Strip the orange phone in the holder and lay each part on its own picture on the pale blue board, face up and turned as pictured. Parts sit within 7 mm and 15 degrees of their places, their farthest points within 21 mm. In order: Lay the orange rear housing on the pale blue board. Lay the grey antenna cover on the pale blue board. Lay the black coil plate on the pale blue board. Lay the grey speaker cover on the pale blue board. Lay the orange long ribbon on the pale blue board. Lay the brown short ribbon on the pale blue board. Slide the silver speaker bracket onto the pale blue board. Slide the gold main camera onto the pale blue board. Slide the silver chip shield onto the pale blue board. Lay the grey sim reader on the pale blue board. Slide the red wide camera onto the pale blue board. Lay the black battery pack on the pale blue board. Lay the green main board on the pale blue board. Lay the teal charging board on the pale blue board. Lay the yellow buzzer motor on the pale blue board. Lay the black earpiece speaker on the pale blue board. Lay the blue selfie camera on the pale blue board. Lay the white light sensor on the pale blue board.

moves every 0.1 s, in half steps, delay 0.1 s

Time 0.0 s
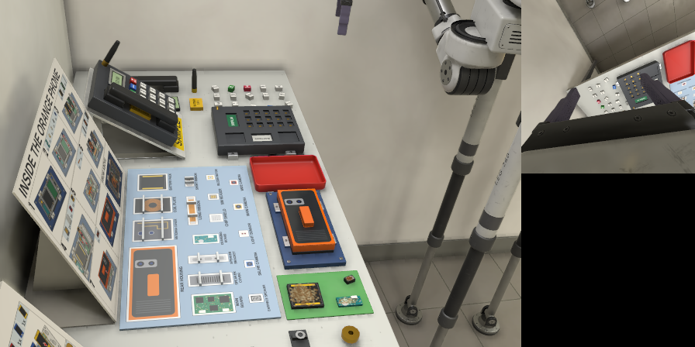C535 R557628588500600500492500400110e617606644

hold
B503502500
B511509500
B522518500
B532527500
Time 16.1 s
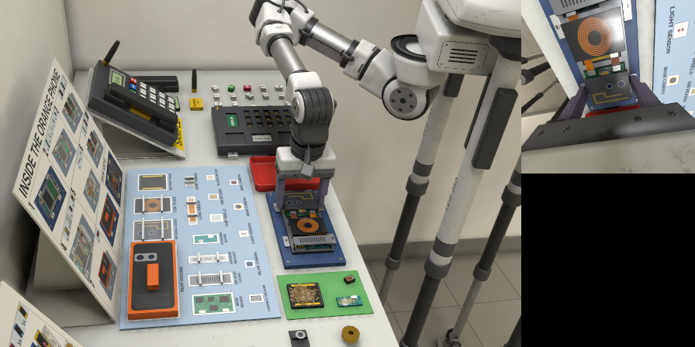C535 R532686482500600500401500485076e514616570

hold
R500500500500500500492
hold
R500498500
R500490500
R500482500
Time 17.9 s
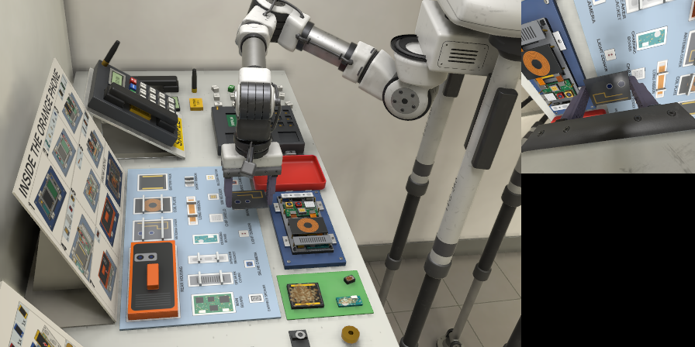C535 R502681474501600500401501486070e511618564

R403510471
R403512471
R405514473
R405514473
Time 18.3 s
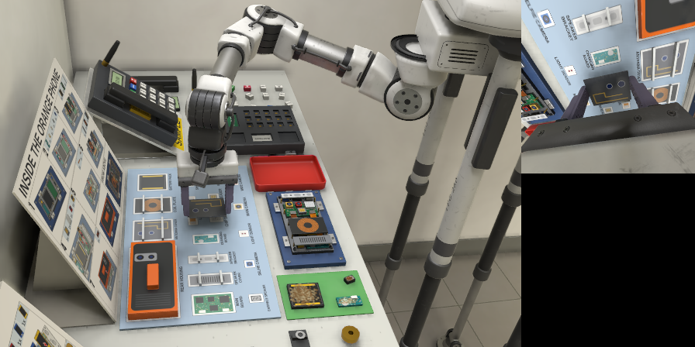C535 R482684468501600500401501486070e507622554

R409516473
R421516476
R443514483
R462512490
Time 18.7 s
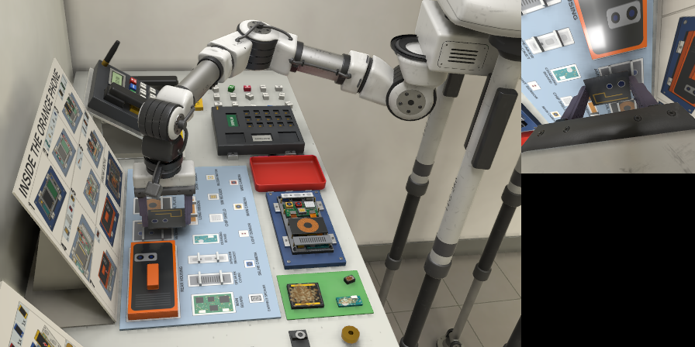C535 R462687463501600501401501486070e504627541

R482506495
hold
hold
R500500500
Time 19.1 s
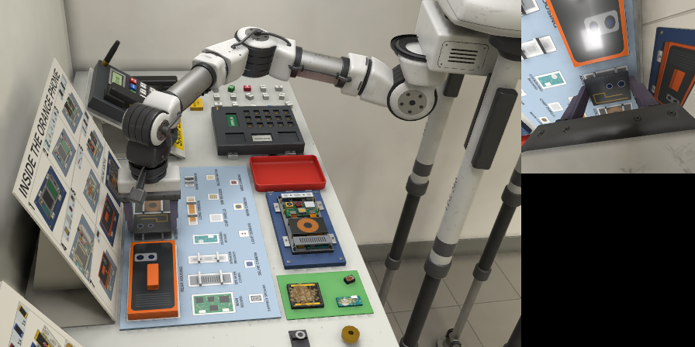C535 R458689462501600500401501485070e504628540

R500502500
R500510500498500500500
R500516502498500500511
R500514502
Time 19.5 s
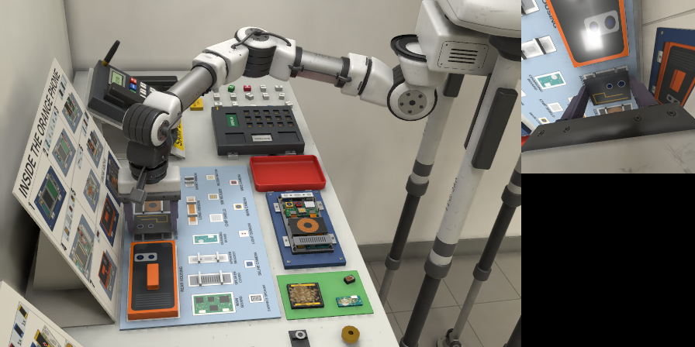C535 R458689462500600500401500485070e504628540

hold
hold
hold
hold
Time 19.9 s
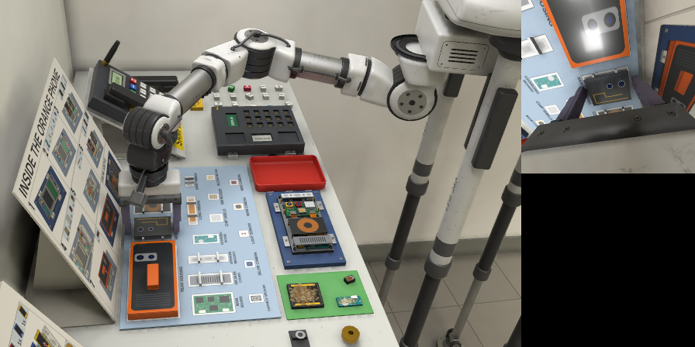C535 R458691462500600500401500485081e504629540

R500498500
R500488500
R502476500
R512476501
R526484501
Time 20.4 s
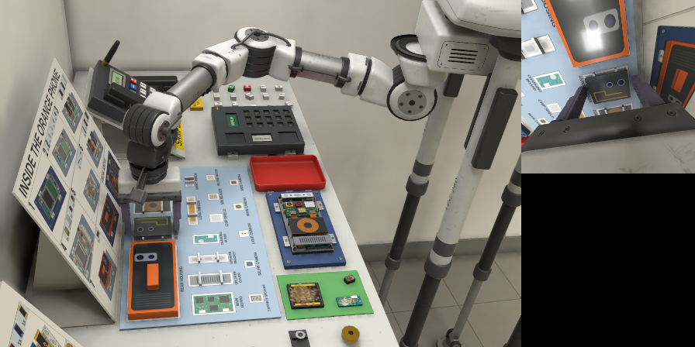C535 R458689462501600499401500485081e504628540

R550488502
R572488504
R588488502
R596488503
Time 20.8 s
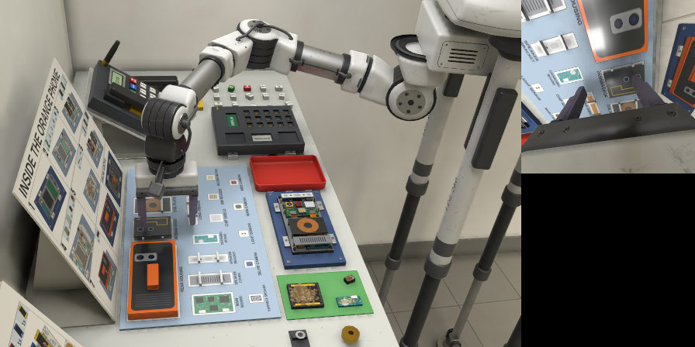C535 R471685463500600499401500485081e505624547

R600490501500500500500
R600490503
R598492503
R598494503
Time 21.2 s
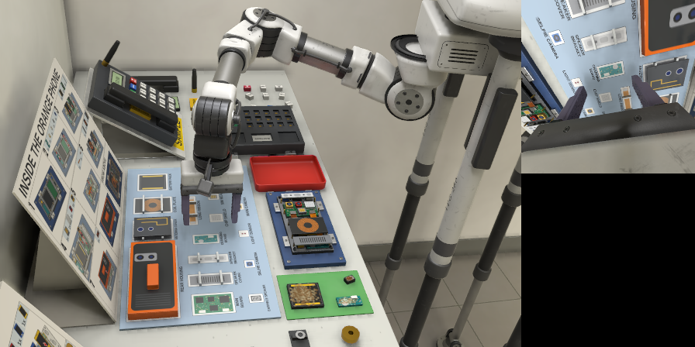C535 R491683463499600499401499485081e507620553

R598494503
R600494501
R600496501
R598498503
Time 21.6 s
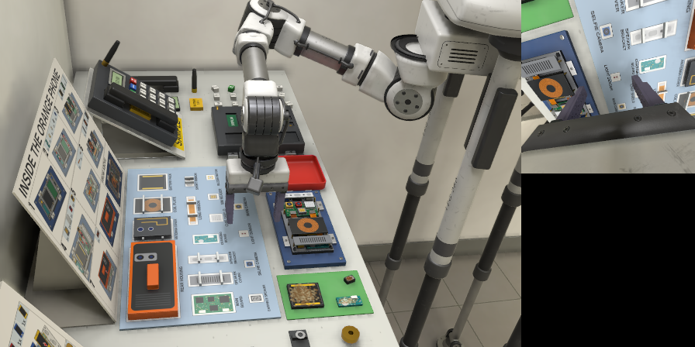C535 R513682463499600499401499486081e509616554

R592498503e501490488
R582502502e497498486
R560504501e497500486
R538506500e499498488
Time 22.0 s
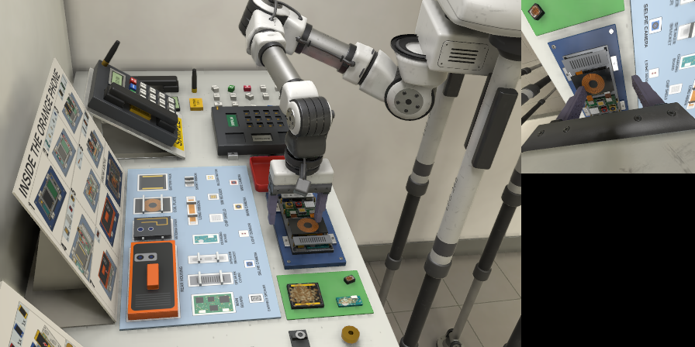C535 R531682464500600499401499485081e508614551

R518504501
hold
hold
hold
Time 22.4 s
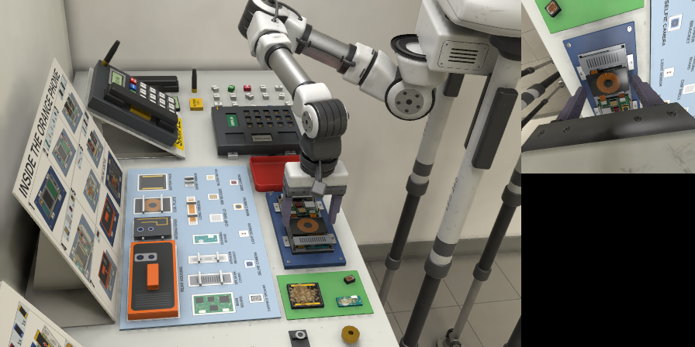C535 R534682464500600499401500485081e508614550

R498510498502500500500
R498518498
R500518498
R500512500
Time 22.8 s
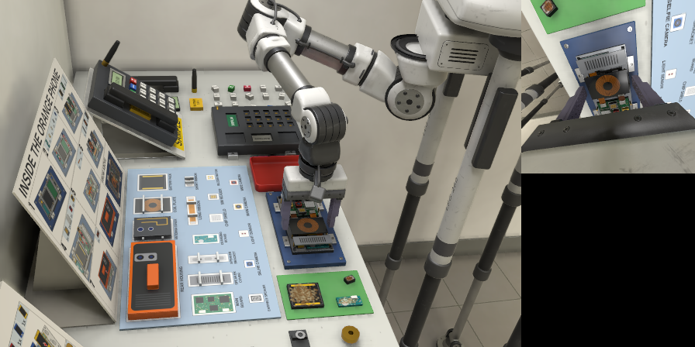C535 R534685463500600500401500485081e508615549

hold
hold
R500500500500500500492
hold
hold
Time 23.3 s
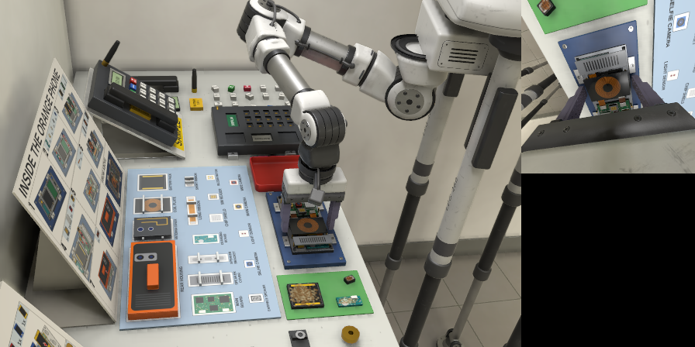C535 R534686464500600500401500485081e508615549

R500500500500500500492
R500500500500500500492
hold
hold
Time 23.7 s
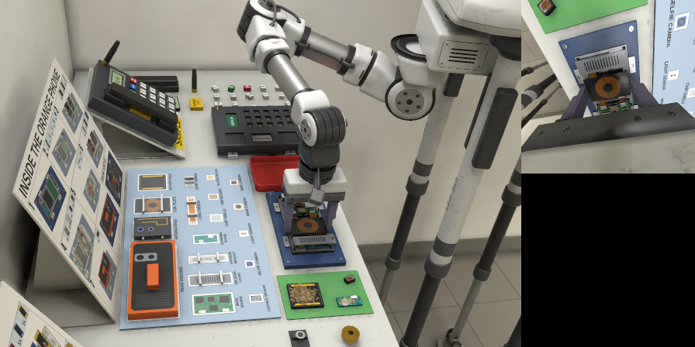C535 R534686464500600500401500485071e508615549

R498492500500500500492
R498482500
R500470500
R500472500
R488480503
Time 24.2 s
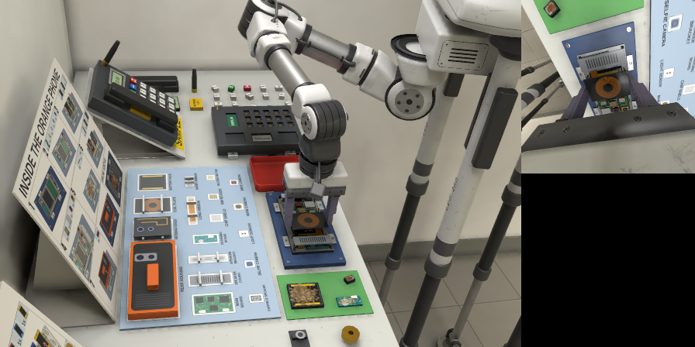C535 R534681463500600500401500485070e509613550

R474490507
R449496512
R425500516
R407504521
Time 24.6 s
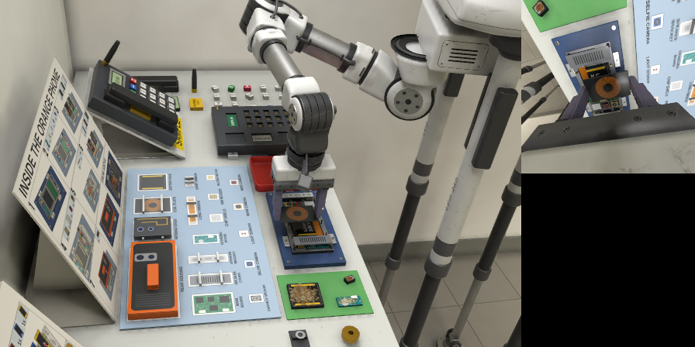C535 R524680466500600500401500485070e509615555

R401506525
R397508525
R397508523
R397510523
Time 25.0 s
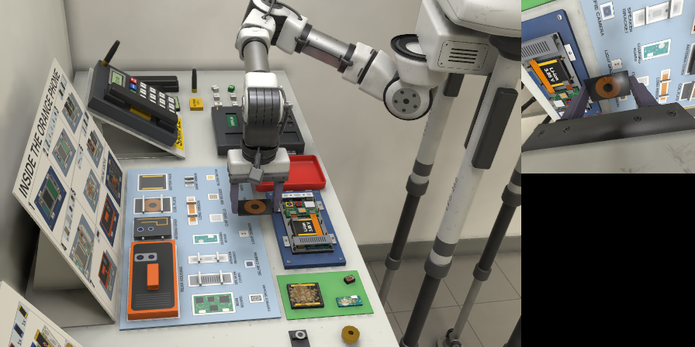C535 R505681470501600500401501485070e510618560

R397510525
R397512525
R399512523
R397512523
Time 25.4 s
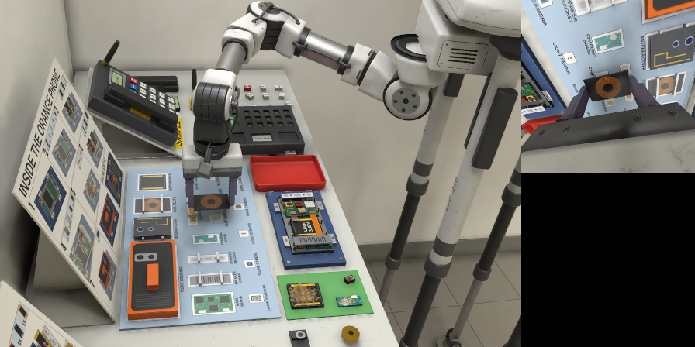C535 R483683476501600500401501486070e509621562

R399514523
R405516523
R415516520
R437514513
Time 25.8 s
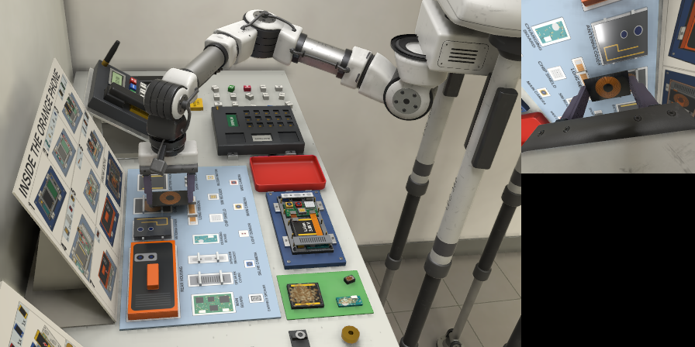C535 R462686481501600500401501486070e508625559

R462512508
R482506503
hold
hold
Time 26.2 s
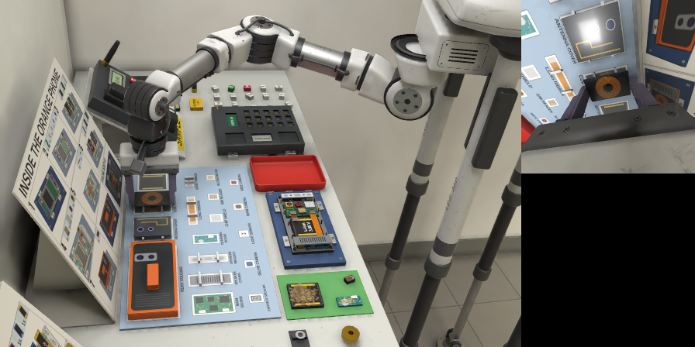C535 R455689483500600500401500486070e506628557

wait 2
R502510500
R502518502498500500510
R502514502
hold
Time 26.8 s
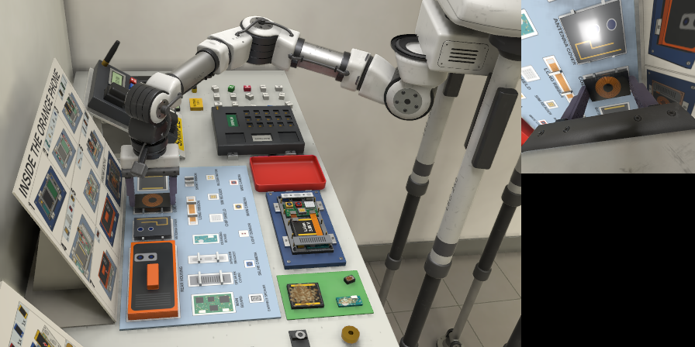C535 R455690483500600500401500485070e506629557

hold
R500502500
hold
hold
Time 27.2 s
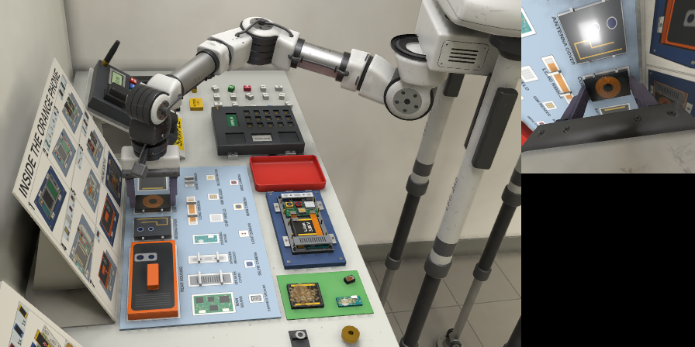C535 R456691483500600500401500486070e506629557

hold
R500498500
R500486500
R500476500
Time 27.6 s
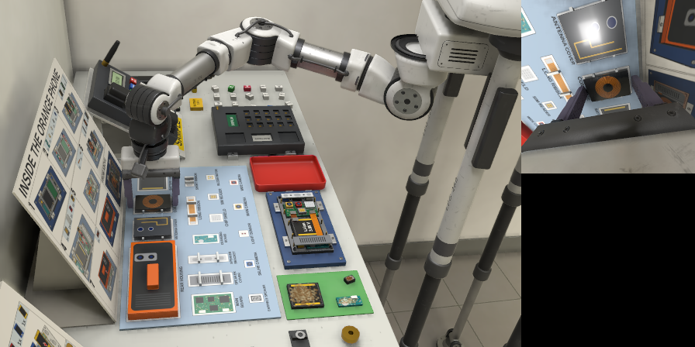C535 R455690483500600499401500486080e507629557

R508478496500508500500
R518486493500516500500
R537490486500526500500
R555490481500534500492
